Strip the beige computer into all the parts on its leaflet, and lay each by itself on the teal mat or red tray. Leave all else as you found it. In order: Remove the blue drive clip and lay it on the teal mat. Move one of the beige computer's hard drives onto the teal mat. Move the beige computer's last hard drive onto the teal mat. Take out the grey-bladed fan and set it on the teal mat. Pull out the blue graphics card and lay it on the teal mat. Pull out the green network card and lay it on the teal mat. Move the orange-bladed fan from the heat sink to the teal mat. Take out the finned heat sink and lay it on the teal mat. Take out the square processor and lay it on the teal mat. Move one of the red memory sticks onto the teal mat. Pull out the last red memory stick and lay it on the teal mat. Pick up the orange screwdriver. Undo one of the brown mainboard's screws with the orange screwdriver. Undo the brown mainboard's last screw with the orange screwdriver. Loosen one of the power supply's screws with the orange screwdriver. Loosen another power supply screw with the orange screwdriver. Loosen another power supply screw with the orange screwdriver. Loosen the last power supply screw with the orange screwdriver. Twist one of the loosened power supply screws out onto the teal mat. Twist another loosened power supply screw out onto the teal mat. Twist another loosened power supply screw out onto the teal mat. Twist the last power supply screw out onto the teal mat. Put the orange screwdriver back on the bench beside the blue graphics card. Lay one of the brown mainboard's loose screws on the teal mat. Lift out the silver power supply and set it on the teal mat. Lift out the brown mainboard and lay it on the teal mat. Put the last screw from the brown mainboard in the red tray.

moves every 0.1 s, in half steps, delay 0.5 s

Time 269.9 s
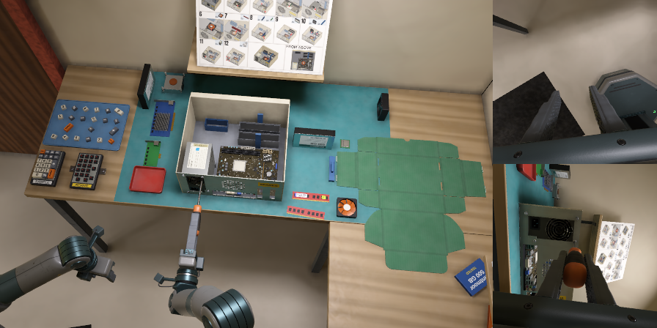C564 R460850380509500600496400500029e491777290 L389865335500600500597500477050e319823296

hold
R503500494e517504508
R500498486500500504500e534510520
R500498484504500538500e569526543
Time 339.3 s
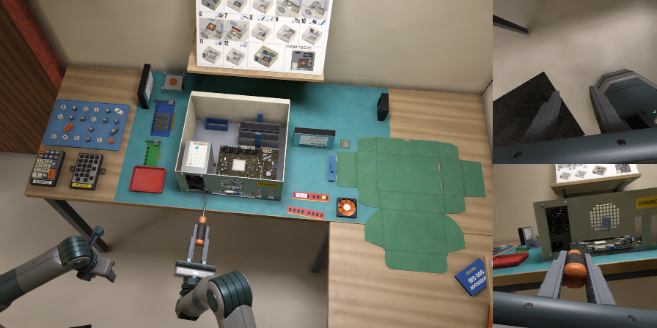C564 R462878381511495599598515490029e490804308 L389865335500600500597500477050e319823295

R500502502483500343500e510488497
R502502502485500343500e501486494
R502502502485500345500e497486492
R504502502487500359500e493486493
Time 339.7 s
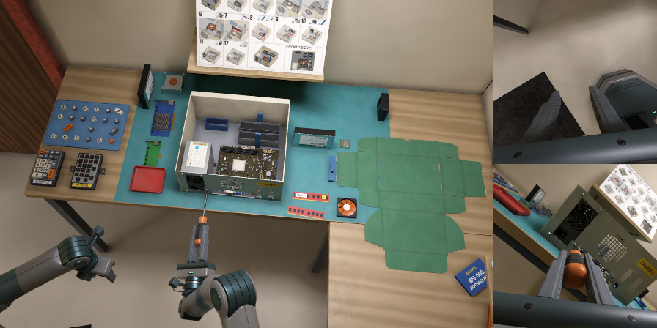C564 R462878381507496600577437492029e493804309 L389865335500600500597500477050e319823295

R504500502489500401500
R504500502494500442500
hold
hold
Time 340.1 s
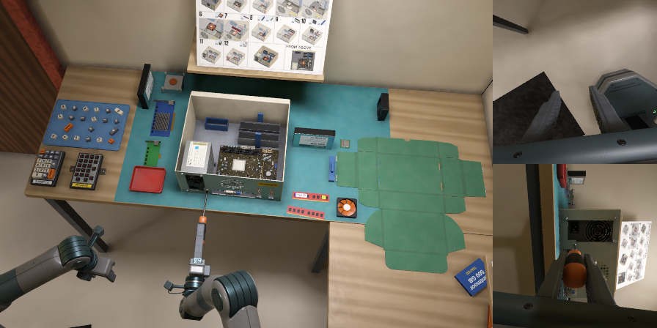C564 R461878381505500600504400500029e494802308 L389865335500600500597500477050e319823295

hold
hold
R502498486498500502500e527510511
R502498468495500507500e552510516
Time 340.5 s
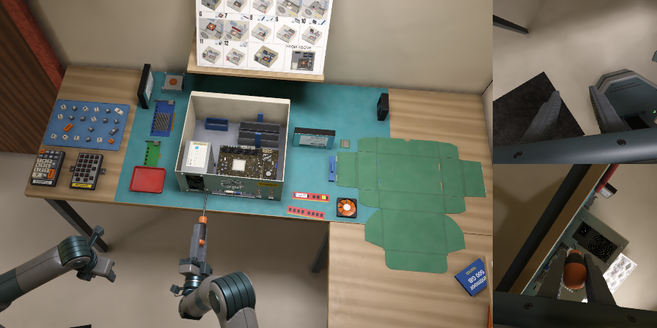C564 R461879381506503600454412505029e492799306 L389865335500600500597500477050e319822295

R513494436486502524500e576494512
R527484413476504541500e599472501
R552472402468508558500
R574460403463512566500
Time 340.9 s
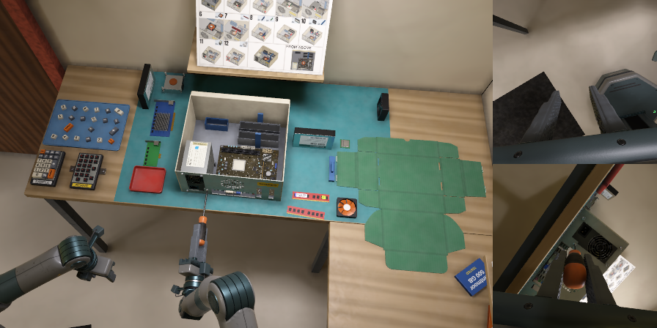C564 R461879381506503600452413505029e492799306 L389865335500600500597500477050e319822295

R595454413459518571500
R608450422457522571500
R617448429457526571500
R620446435457530569500
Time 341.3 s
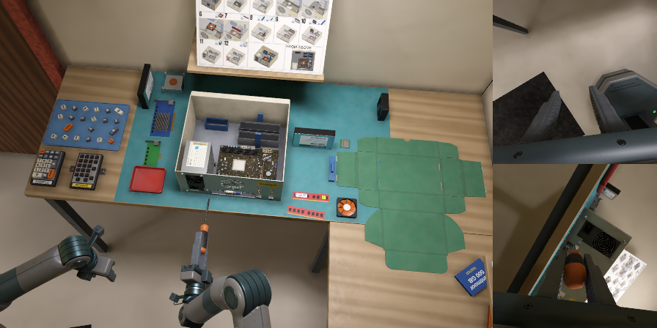C564 R464878372506513599464408514029e502798307 L389865335500600500597500477050e319822295

R622446436457536567500
R622446438457540565500
R624448440456544561500
R624448442456548559500
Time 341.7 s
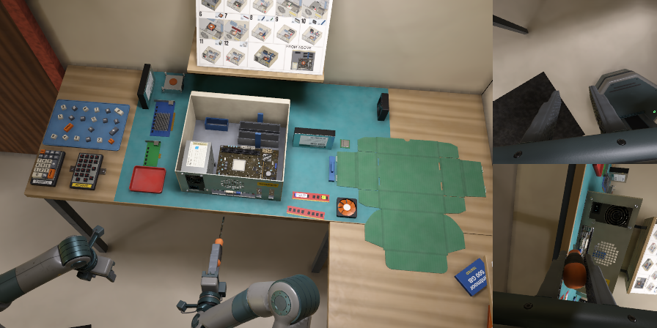C564 R478872358506537593503407537029e530788302 L389865335500600500597500477050e319822295

R624448442456550557500e639518368
R626448440455554553500e617524377
R624448440455556549500e599528389
R626450440455560545500e580530405
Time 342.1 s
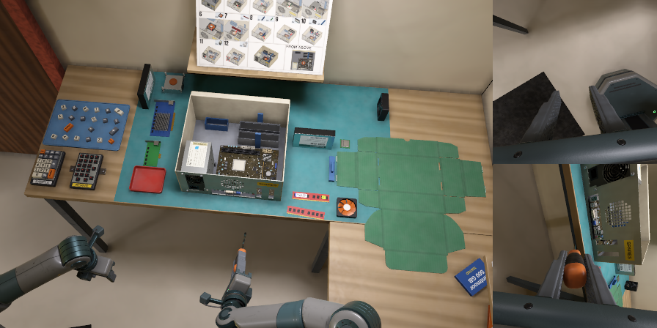C564 R497864349506559580542426552029e563783285 L389865335500600500597500477050e318822295

R626450438454562541500e564528421
R626452438454566535500e551524432
R626452436453568531500
R626452434453570527500e533530466
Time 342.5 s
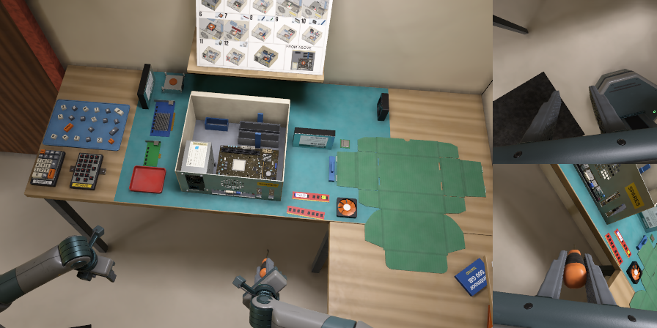C564 R517856340504578562575456550029e587785264 L389865335500600500597500477050e318823295

R627454432452570521500
R627456432454570517500
R618464435455566511500
R600470441460556506500
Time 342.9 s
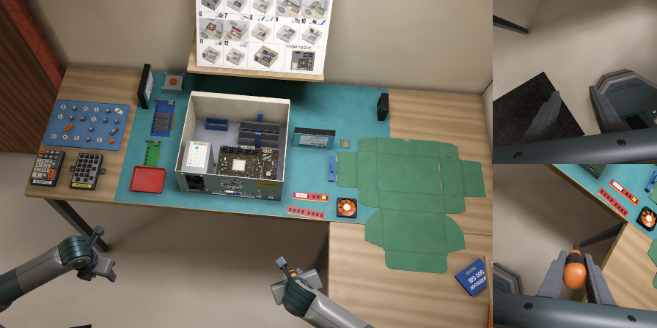C564 R537849331502592540595486527029e599790249 L389865335500600500597500477050e319823295

R568478458472538501500
R538486476486522500500
R517494488494510499500
Re496494500
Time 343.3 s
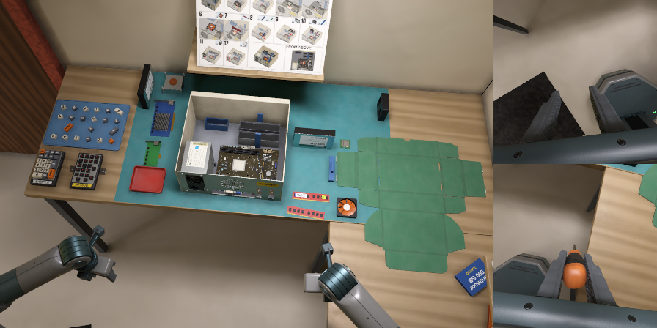C564 R557842321500599515600501491029e604794243 L389865335500600500597500477050e319823295

R502498498
hold
hold
B500501500
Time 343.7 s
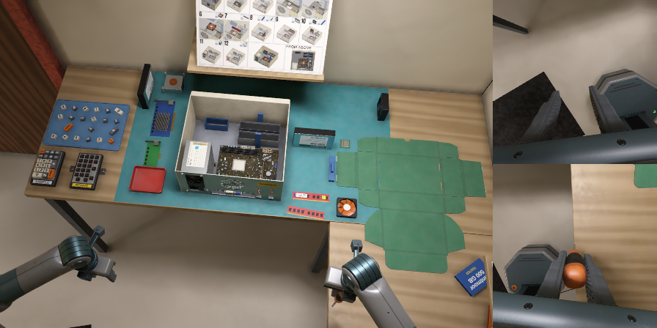C564 R568839315500600501596501471029e605795242 L389865335500600500597500477050e319823295

B500508500
B500520500
B501534501
B501546501
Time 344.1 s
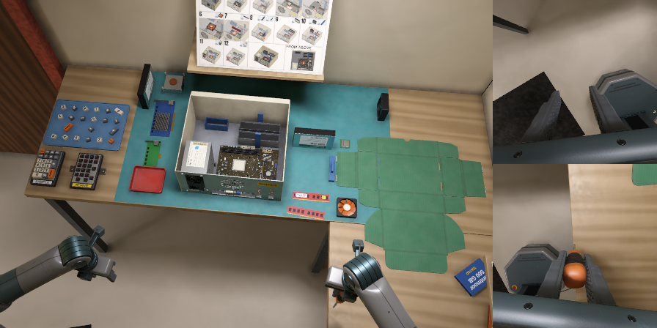C564 R568839315500600500595500470029e605794241 L389865335500600500597500477050e319823295

B501556501
B501560501
B502560501
B502556501
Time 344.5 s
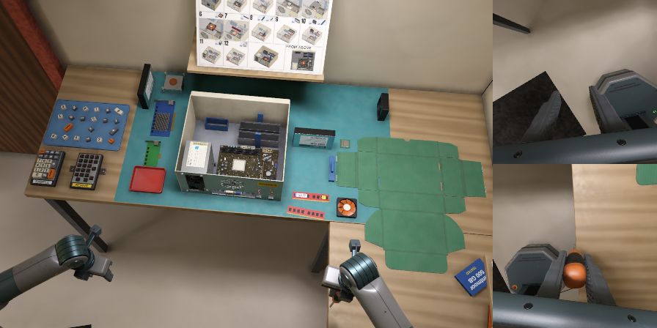C564 R564839315499600500595501470029e601794242 L385864335499600500597501477050e315823296

B501549501
B500539501
R504498496500500502500 B500526501
B500512501
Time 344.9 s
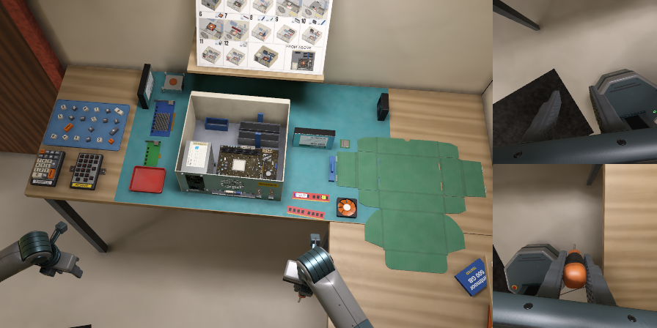C564 R538839319500600500595500470029e579794245 L359865338500600500597500478050e292823298

hold
R508502497
hold
hold
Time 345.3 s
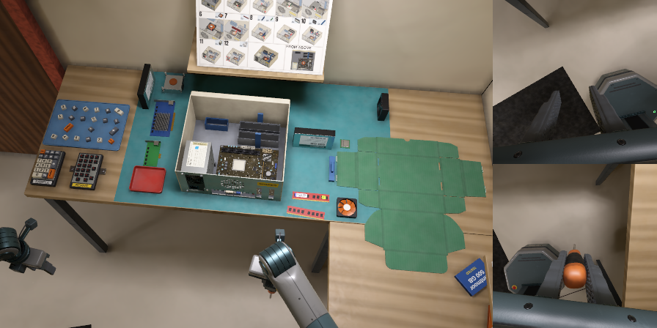C564 R518838322500600500596500470029e557794248 L339865341500600500597500478050e271823301

hold
hold
hold
hold
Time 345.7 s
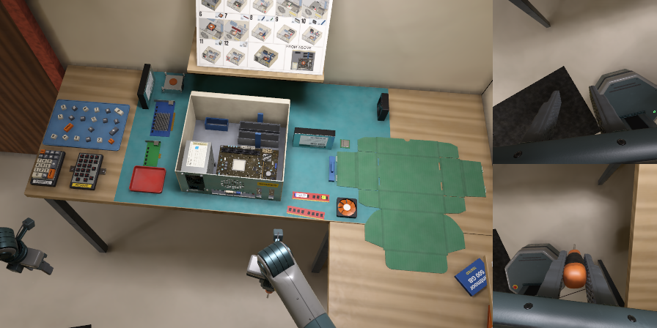C564 R518839322499600500596501470029e555795249 L339865341500600500597500478050e268823301

L530504515510512499467
L562510532522526500500
L596516551534540501500
L615516563540548502500
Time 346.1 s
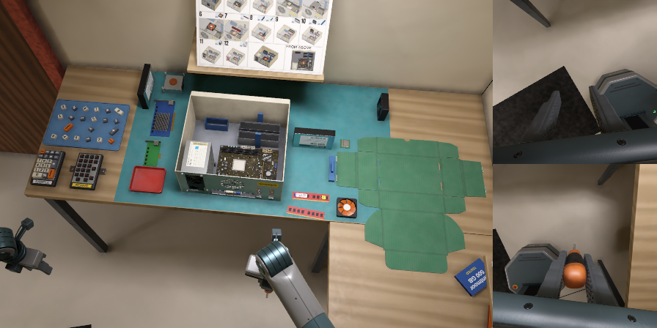C564 R517839322499600500596501471029e555794249 L338865341500600500598500478050e268823301

L625518568545552504500e569496561
L630518569547552505500e577494563
L632518569547552509500
L634516569550552513500
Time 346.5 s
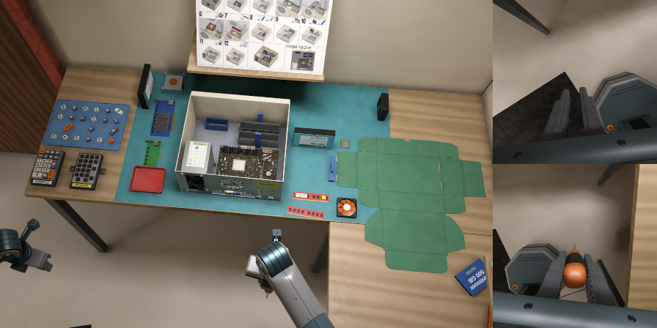C564 R517839322499600500596501471029e555794249 L343866344500600506596502471017e269823302

L634516569550550517500
L634514569550550519500
L632514569550548521500
L632514569551546525500
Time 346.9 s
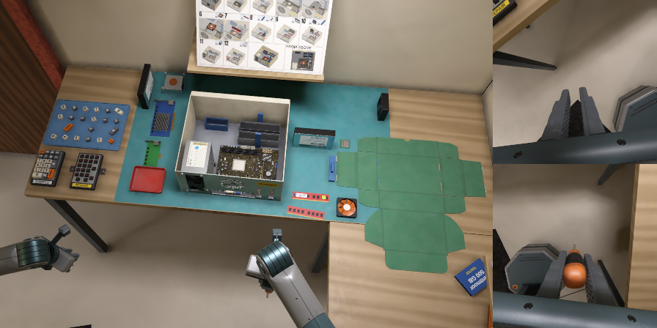C564 R517839322499600500596501471029e555794249 L363869355502596529584514448017e280822312

L632512569551544527500
L631512567551542531500
L631512567552538533500
L631510565552536535500
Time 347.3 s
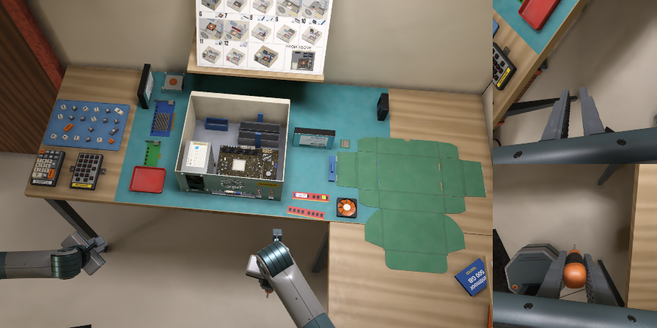C564 R517839322499600500596501471029e555794249 L384872366504585552565537434017e294822322

L631510565552534537500e643484524
L631510565552532539500e660452508
L629508565553528543500e680430492
L627506564553524545500e689442483
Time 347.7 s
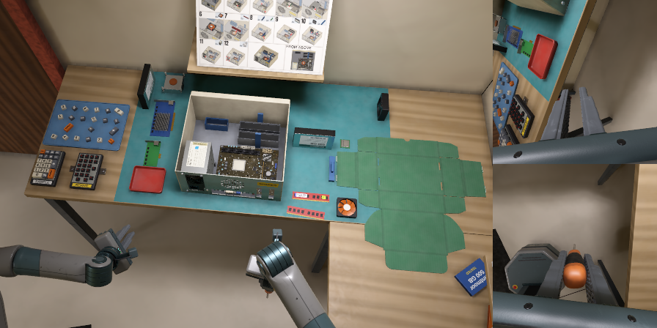C564 R517839322499600500596501471029e555794249 L404874377507570571541563434017e312823331

L627504564553522545500e687478481
L627504564553518547500
L625506564553516547500
L625506562553512547500
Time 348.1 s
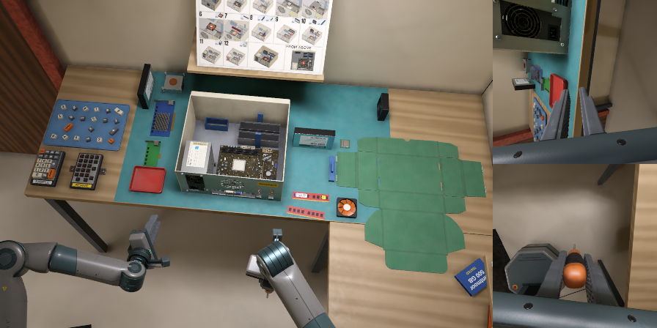C564 R517839322499600500596501471029e555794249 L425877388509550586515585449017e335821335

L616504555549508543500
L601502542542506538500
L567498527529502525500
hold
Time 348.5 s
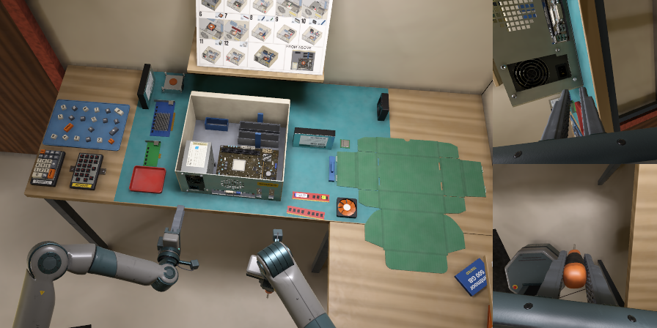C564 R517839322499600500596501471029e555794249 L446879398509526596487596475017e364815333

hold
hold
hold
hold
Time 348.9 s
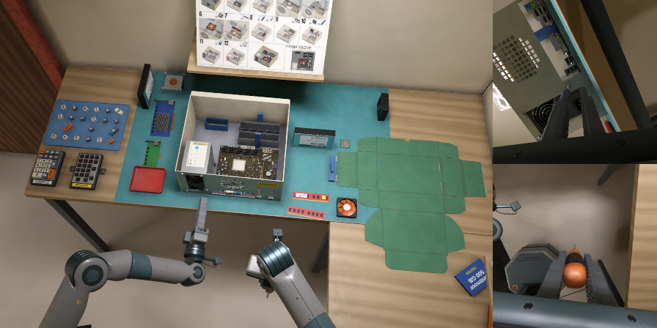C564 R517839322499600500596501471029e554794249 L464880407510504599464593500017e388824328

hold
hold
L496496498
L494496499
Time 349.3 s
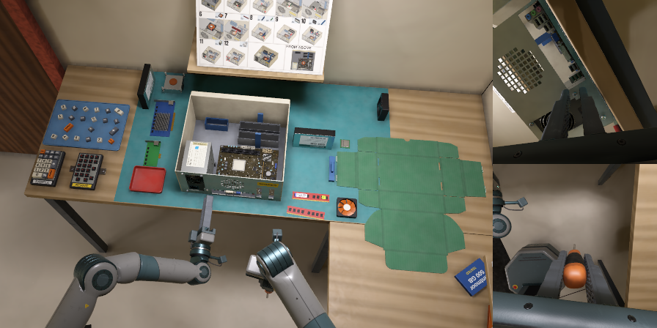C564 R517839322499600500596501471029e554794249 L467880408510500599461592504017e394827326

L492496501
L494496501
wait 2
L500494516500502498500
L501494532500502496500e495520507
L501494532
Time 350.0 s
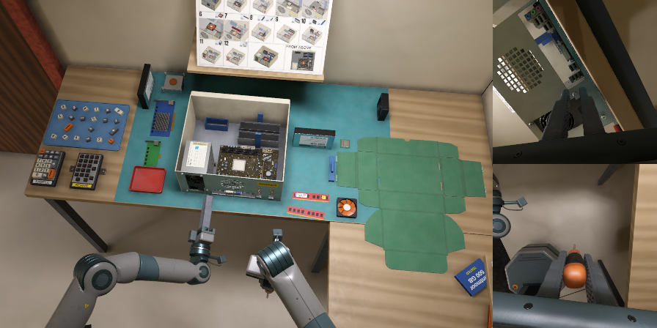C564 R517839322499600500596501471029e554794249 L466880408510500599461592504017e394827326

hold
L499496506
hold
hold
hold
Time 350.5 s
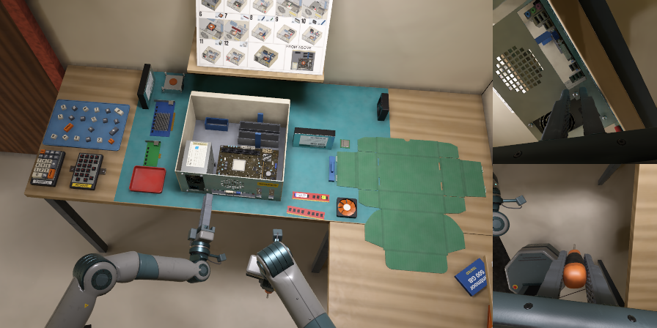C564 R517839322499600500596501471029e554794249 L466879410511500599462592504017e393827327

hold
L498498502
L498498504
L499498508
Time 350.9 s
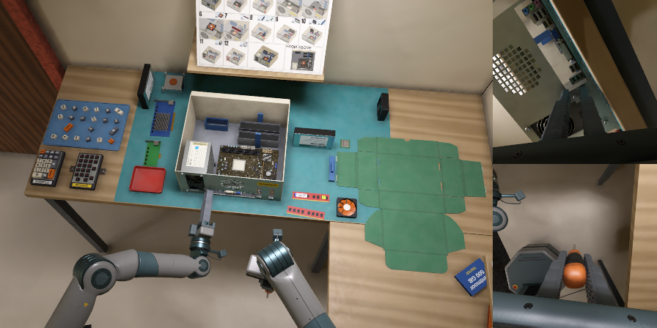C564 R517839322499600500596501471029e554794249 L467879413511500599462593504017e393829327

L499498508
L499498508
L499498508
hold
L498498498
hold
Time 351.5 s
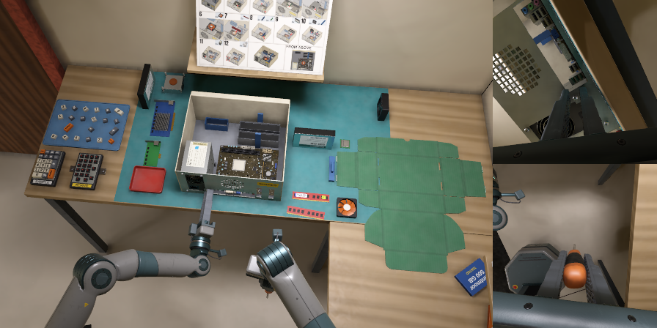C564 R517839322499600500596501471029e554794249 L467879414511500599463593504017e393829327

hold
hold
L498496498
hold
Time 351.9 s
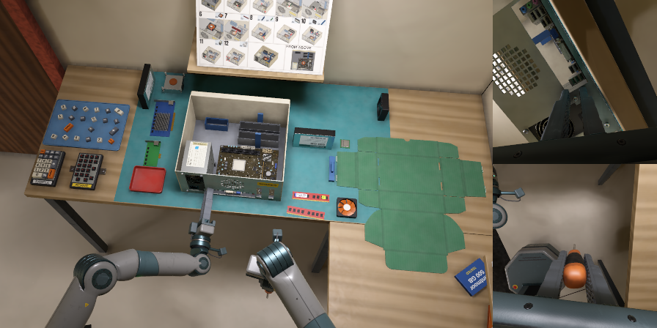C564 R517839322499600500596501471029e554794249 L467880415511500599463593504017e393830327

hold
L498496498502500498500
hold
L496496496
L498496496500500498483
hold
L498496498
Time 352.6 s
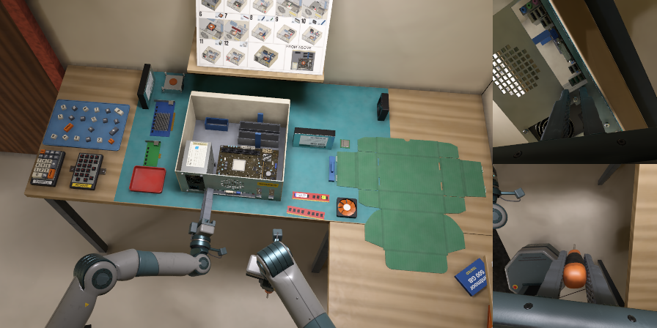C564 R517839322499600500596501471029e554794249 L467880415511500599463593504017e393829327

hold
hold
L498494498497500466500
L498490498492500420500
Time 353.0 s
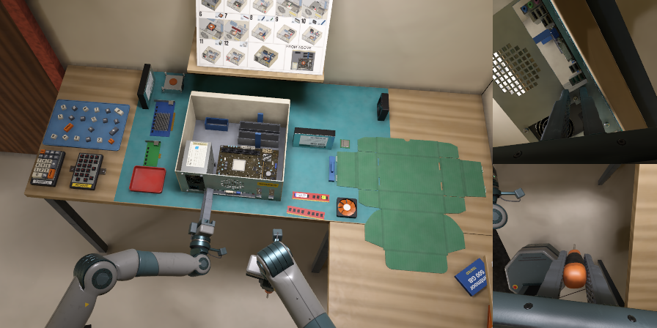C564 R517839322499600500596501471029e554794249 L467879415511500599464593504008e393830327

L498486496488500379500e472536519
L496484496485500357500e479528514
L493484495485500349500e489512507
L491484495484500345500e494506505
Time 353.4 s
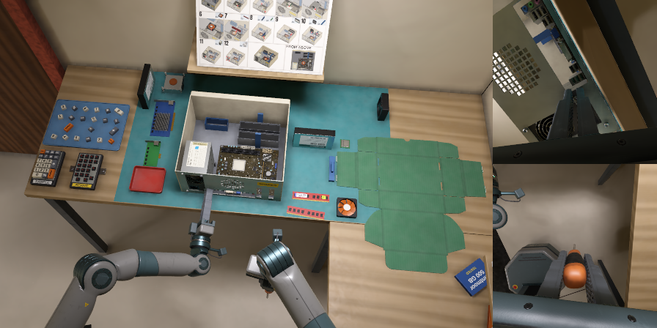C564 R517839322499600500596501471029e554794249 L467879414511500599464593504007e393829327

L489486495484500345500e494500503
L489488495484500347500e496496500
L487488495485500349500e496494500
L485490495485500351500e496500502
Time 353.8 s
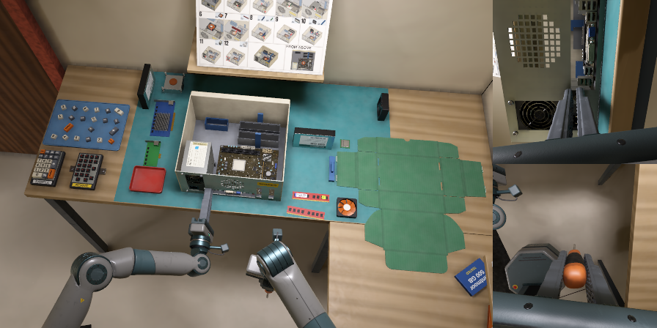C564 R517839322499600500596501471029e554794249 L467878414511500599525597497007e389833330

L485492495485500351500e496500502
L485494495485498351500e500500500
L485496495485498351500e500502500
L485498495485498351500e500502500
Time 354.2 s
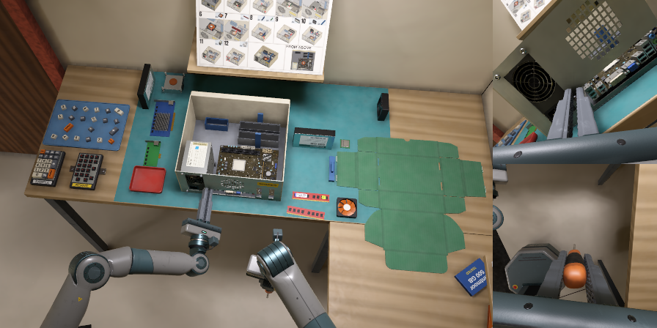C564 R517839322499600500596501471029e554794249 L466877414511500599589545490007e387833330

L485500495485500351500e502506502
L487502495485500351500e506504499
L489504495485498351500e506510499
L491506495485498351500e508508497
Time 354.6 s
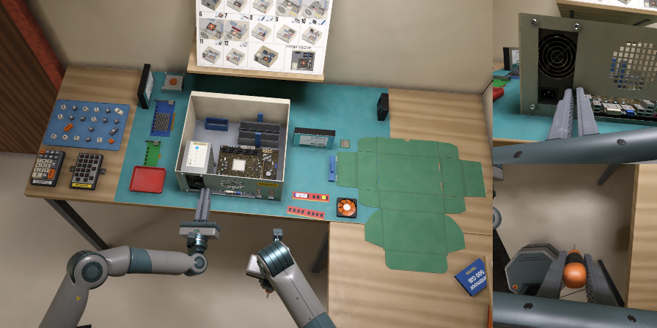C564 R517839322499600500596501471029e554794249 L465877414511500599593466489007e386832331

L493506495485498351500e508510497
L495506494485500351500e510514499
L497506494485500351500e510510497
L499506494485500349500e512512497
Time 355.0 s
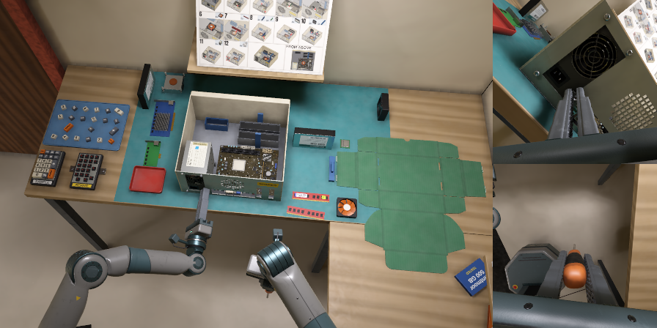C564 R517839322499600500596501471029e554794249 L464878414512500599539408496007e385832331

L501504494482498345500e512512497
L503504494482498343500e516516496
L504502498482498343500e512514497
L506500497484500343500e512514497
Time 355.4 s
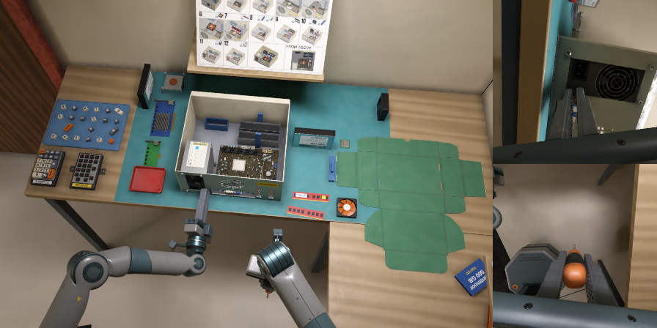C564 R517839322499600500596501471029e554794249 L464879414512500599460408505007e386832331

L506498497485500351500e510512497
L502496498489500391500
L500496496e508504497
hold
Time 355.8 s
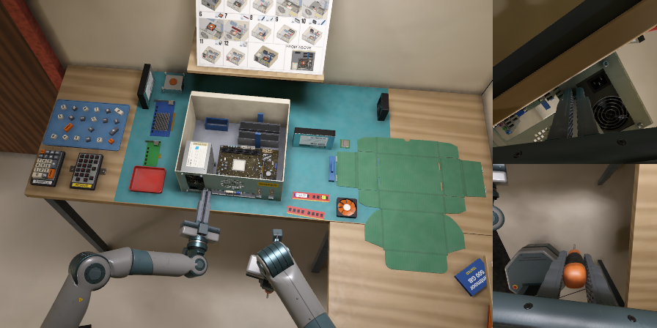C564 R517839322499600500596501471029e554794249 L465880414511500599405469511007e387833330

L498498496499500490500
hold
hold
hold
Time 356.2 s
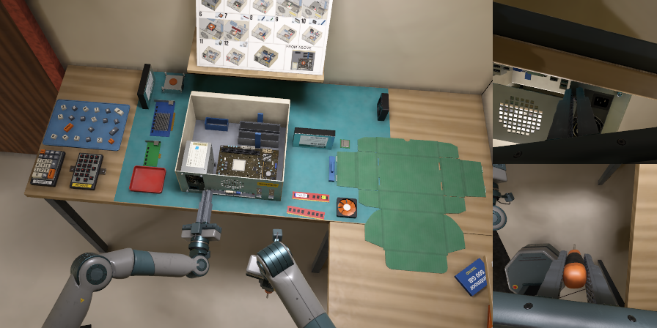C564 R517839322499600500596501471029e554794249 L466880414511499599410541510007e388834330

hold
hold
L495498490501498506500
L496498482500500516500
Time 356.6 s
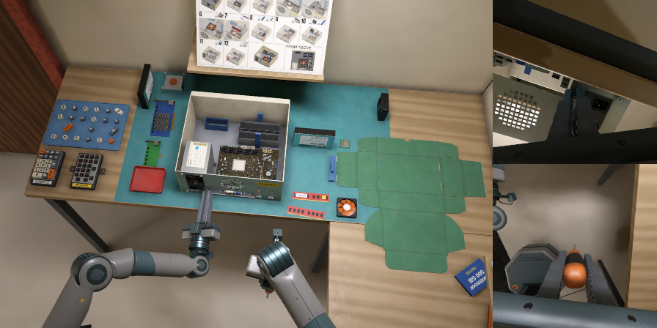C564 R517839322499600500596501471029e554794249 L466880413511499599413548510007e388834330

L498498478500500544500e506486495
L504498481501502574500e515478490
L511498487503502604500e532464479
L515498490503504624500e549446465
L515498492502506635500e560434454
L514496495502508639500e558440454
L512496497502510635500e543456464
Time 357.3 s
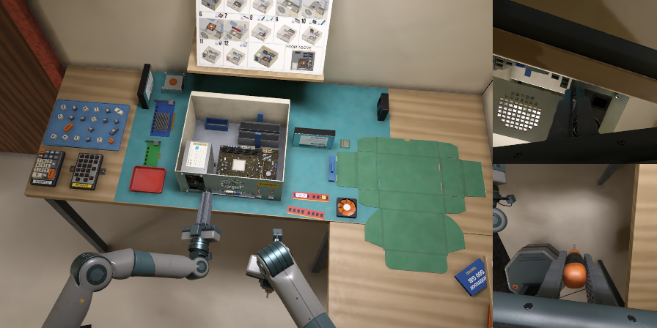C564 R517839322499600500596501471029e554794249 L466880412511500599409540510007e389833330

L512498497501512629500e531468471
L514500495501516625500e518480482
L514500495500518623500e509490491
L513498493500520623500e500498500
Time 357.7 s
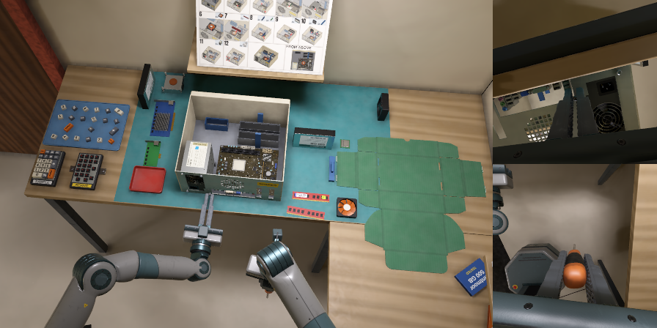C564 R517839322499600500596501471029e554794249 L468881410511506599403480512007e395825325

L513498493502522620500e502500500
L513498493502524620500e502500500
L513500491502526620500e506500497
L513502491502526620500e506504497
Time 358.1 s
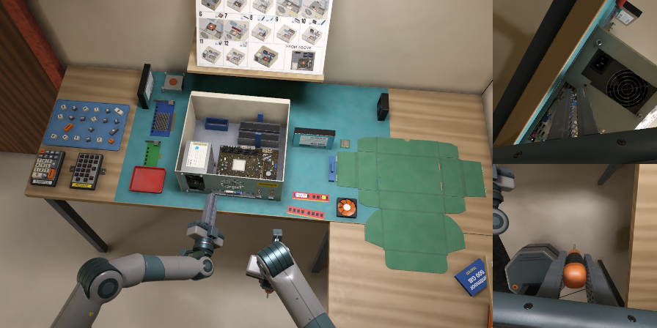C564 R517839322499600500596501471029e554794249 L470881410511513599441421517007e401818320

L513502489502530620500e502506502
L513502489502530618500e506504497
L509504489502532618500e504504500
L509506489502534618500e506504497
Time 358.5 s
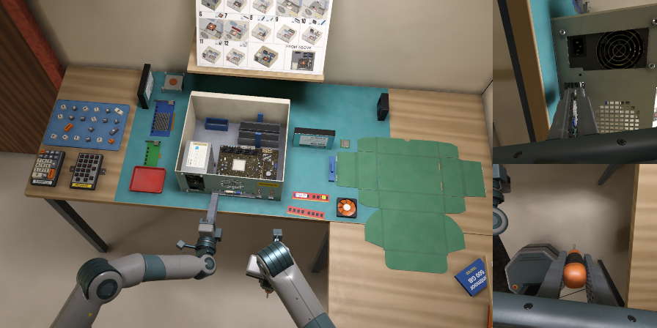C564 R517839322499600500596501471029e554794249 L473881409511519597504402519007e401817320

L507508489501536612500e502506502
L505510491500532599500e495516509
L501510494500526578500e487524515
L500514496501516550500e492534517
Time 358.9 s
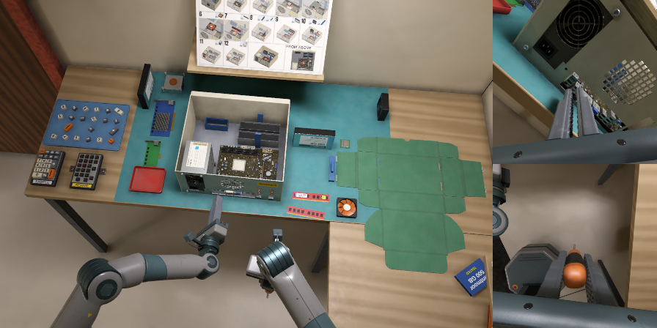C564 R517839322499600500596501471029e554794249 L475882408511526596566426513007e401816319

L500514498e491534515
L498510498e497526510
hold
L498500498
